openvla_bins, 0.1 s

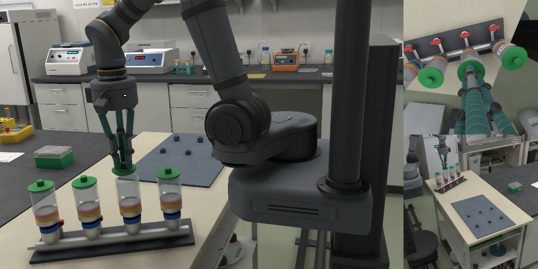R -186 65 929, 5 95 31, 80 -23 55, 14. Base. Camera 564, -6 -95 -31

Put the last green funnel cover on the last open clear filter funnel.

130 130 128 128 128 128 17 128 128 128
